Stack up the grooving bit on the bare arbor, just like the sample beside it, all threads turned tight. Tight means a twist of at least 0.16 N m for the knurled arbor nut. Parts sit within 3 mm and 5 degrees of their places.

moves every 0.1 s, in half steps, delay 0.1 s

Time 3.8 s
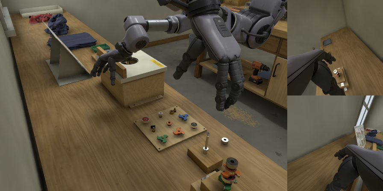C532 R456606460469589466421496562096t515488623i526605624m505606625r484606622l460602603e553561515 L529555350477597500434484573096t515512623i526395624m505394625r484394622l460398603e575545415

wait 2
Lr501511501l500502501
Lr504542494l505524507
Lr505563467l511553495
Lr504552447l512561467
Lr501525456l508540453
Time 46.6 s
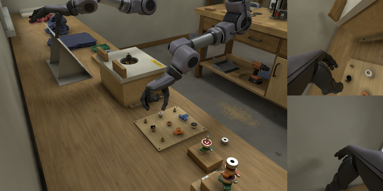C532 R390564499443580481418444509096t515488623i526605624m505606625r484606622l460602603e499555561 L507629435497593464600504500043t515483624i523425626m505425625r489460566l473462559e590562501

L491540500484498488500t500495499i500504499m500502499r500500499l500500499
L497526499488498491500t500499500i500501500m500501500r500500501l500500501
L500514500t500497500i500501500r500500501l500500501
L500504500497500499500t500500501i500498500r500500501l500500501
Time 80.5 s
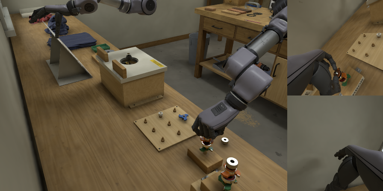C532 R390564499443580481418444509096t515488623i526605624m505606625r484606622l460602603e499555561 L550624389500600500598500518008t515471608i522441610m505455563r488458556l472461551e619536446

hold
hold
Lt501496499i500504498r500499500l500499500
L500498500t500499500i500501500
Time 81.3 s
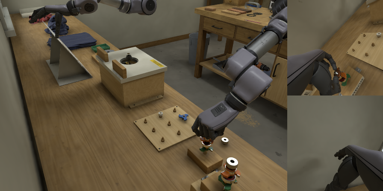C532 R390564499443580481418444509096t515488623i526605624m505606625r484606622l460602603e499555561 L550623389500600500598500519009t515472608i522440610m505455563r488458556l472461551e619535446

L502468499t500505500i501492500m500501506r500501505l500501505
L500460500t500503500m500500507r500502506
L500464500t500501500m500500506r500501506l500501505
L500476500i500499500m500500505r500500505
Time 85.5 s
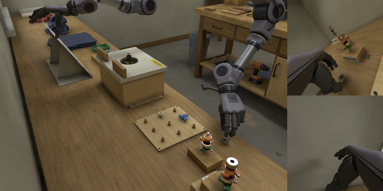C532 R390564499443580481418444509096t515488623i526605624m505606625r484606622l460602603e499555561 L573638414498594467499533595045t515483624i523424626m505424625r489460566l473462560e624551493

L500524484533500498500t500495500i499506500m500505500
L497526479539500497500
L498526483538500498500t500495500i499506500m500505500
L496524488527500499500t500496500i499506500m500505500
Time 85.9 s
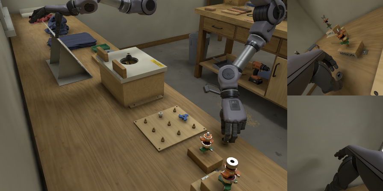C532 R390564499443580481418444509096t515488623i526605624m505606625r484606622l460602603e499555561 L573644412499600494499506600034t515478624i523430626m505429625r489460566l473462560e621552487

L499520494515500499500t500496500i499506500m500505500
Lt500496500i499506500m500505500
L500502500t500495500i499506500m500505500
L500500500t500495500i499506500m500505500
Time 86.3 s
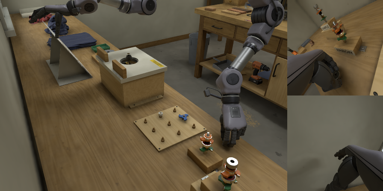C532 R390564499443580481418444509096t515488623i526605624m505606625r484606622l460602603e499555561 L573647411500600500499500600023t515474625i522437626m505435625r489460566l473462560e619553485

Lt500498500i500502500m500505500
Lt500500499i500501499m500505500
Lt500494499i500505499m500501500
Lt501487497i499508498m500502498r500500498l500500498
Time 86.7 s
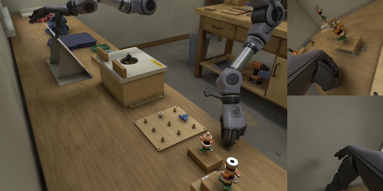C532 R390564499443580481418444509096t515488623i526605624m505606625r484606622l460602603e499555561 L573647411500600500499500600021t515474625i522439626m505439626r489460566l473462560e619553485

Lt501485497m500503498r500500497
Lm500504498l500500497
Li499508497m500505498r500500497
L500498500t502486496i499509497r500500497l500500498
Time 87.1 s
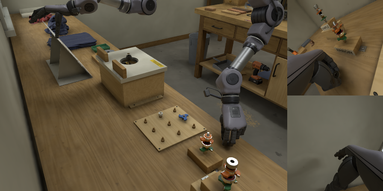C532 R390564499443580481418444509096t515488623i526605624m505606625r484606622l460602603e499555561 L573647411500600500499500600019t514472625i522439626m505438625r489460563l473462557e619553485

L500488500l500500498
L500474500500496500500m500506498r500500497l500500498
L498452496500480500500t503485496l500500498
L494432494500462500500r500499497l500499498
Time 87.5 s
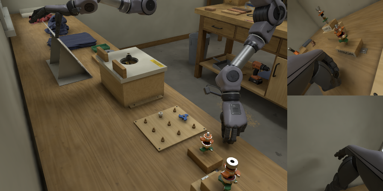C532 R390564499444580481418444509096t515488623i526605624m505606625r484606622l460602603e499555561 L573641411499600500493500600018t514472624i522439626m505438625r489460559l473462554e622551485

L485414485500444500500t503484496i499510497l500499498
L476404477502432499500t502482495m500507497r500499498l500499498
L464400467502426499500r500499498
L455406459501424497500i499511496l500499499
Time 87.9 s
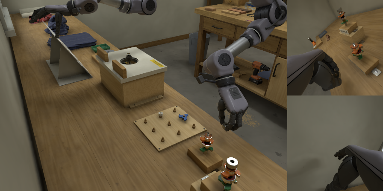C532 R390564499443580481418444509096t515488623i526605624m505606625r484606622l460602603e499555561 L568622407499600500449499586018t515472624i522439626m505439625r488458557l473461552e618552478

L439434447501424497500r500499499l500499499
L428462434501424497500
L430484438500424500500
L444498451500426500500
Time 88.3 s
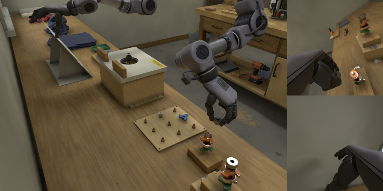C532 R390564499443580481418444509096t515488623i526605624m505606625r484606622l460602603e499555561 L555612394499600500411499545018t515472624i522439626m505439625r488458556l472460551e590557464

L466508471501436497500
L482510484501452497500
L495508496500474500500
L499504498500492500500
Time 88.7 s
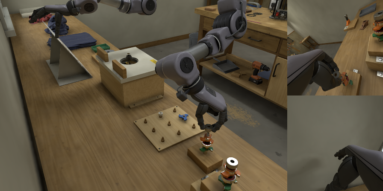C532 R390564499443580481418444509096t515488623i526605624m505606625r484606622l460602603e499555561 L550614390500600500401500510018t515472624i522439626m505439625r488458556l472460551e575554456

hold
hold
L500498500
hold
L502502499
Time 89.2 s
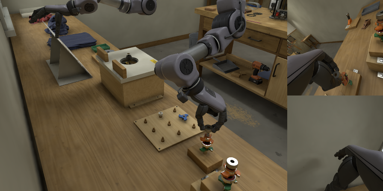C532 R390564499443580481418444509096t515488623i526605624m505606625r484606622l460602603e499555561 L550614390500600500400500510018t515472624i522439626m505439625r488458556l472460551e574554456

L503506501
L503508501
L500508500498500501500
L499508498
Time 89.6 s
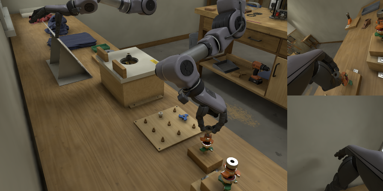C532 R390564499443580481418444509096t515488623i526605624m505606625r484606622l460602603e499555561 L550615390500600500400500510018t515472624i522439626m505439625r488458556l472460551e574554457

L500508500
L500508500
L500508500
L498506501
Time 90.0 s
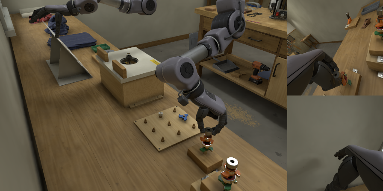C532 R390564499443580481418444509096t515488623i526605624m505606625r484606622l460602603e499555561 L550617390500600500400500510018t514472624i522440626m505439625r488458556l472460551e574554457

L500500500
hold
hold
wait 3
L498500501500504500500
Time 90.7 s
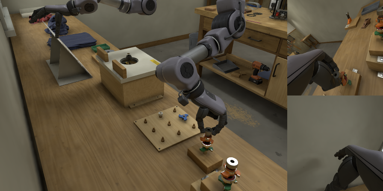C532 R390564499443580481418444509096t515488623i526605624m505606625r484606622l460602603e499555561 L550617390500600500400500510018t514472624i522440626m505439625r488458556l472460551e574554457

L498500501500506500500
L498502501500508500500t503483495i499510497l500499500
L498502501500514500500
L498502501500550500500
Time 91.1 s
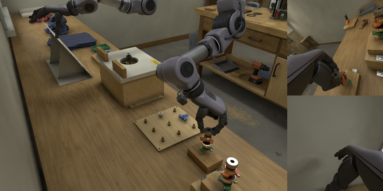C532 R390564499443580481418444509096t515488623i526605624m505606625r484606622l460602603e499555561 L550617390500600500401500517018t515472624i522439626m505439625r488458556l472460551e575555458

L498502501500590500500
L498502501500610500500
L500502500500612500500
L500502500500612500500t502484496m500506498
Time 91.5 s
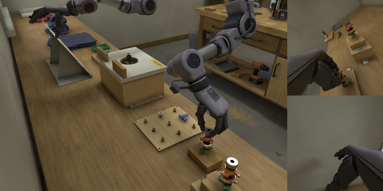C532 R390564499444580481418444509096t515488623i526605624m505606625r484606622l460602603e499555561 L550617390500600500438500578018t516472624i522439626m505439625r488458556l472460551e593558467

L501500502500612500500
L501500502501614502500
L501502502501612502500
L503502501501614502500
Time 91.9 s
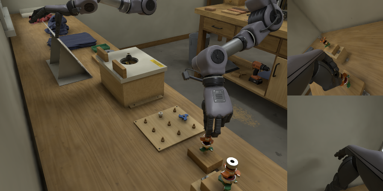C532 R390564499444580481418444509096t515488623i526605624m505606625r484606622l460602603e499555561 L550617390501600501515499599018t516472625i522439626m505439625r488458556l472460551e615550465

L503502501501612502500t500484496
L503500501499598503500
L504500500499586503500
L504502500500578500500
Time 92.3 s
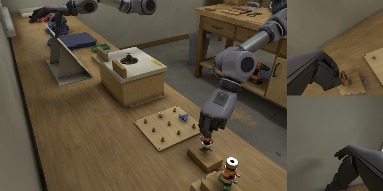C532 R390564499443580481418444509096t515488623i526605624m505606625r484606622l460602603e499555561 L550617390500600500578500563018t516472625i522439626m505439625r488458556l472460551e626537454

L504502498502576499500
L504502498502574499500
L505502497500574500500
L505502497500582500500
